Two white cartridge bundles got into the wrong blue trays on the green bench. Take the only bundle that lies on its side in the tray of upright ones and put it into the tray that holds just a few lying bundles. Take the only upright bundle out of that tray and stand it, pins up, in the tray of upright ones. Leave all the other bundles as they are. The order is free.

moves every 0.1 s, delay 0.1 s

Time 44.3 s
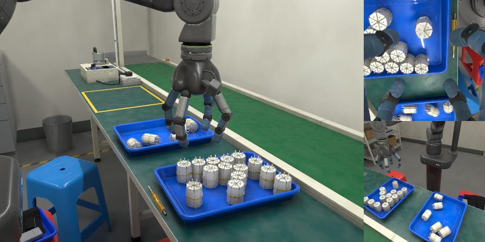C520 R508561401500600500412500548080t500452647i548500647m500548647r452500646e419482418

hold
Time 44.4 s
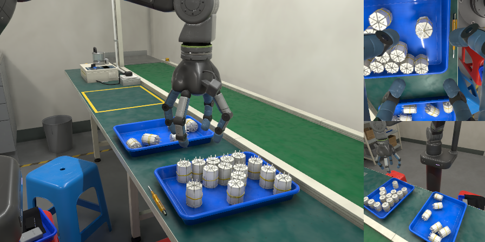C520 R508561401500600500412500548080t500452647i548500647m500548647r452500646e419482418

done
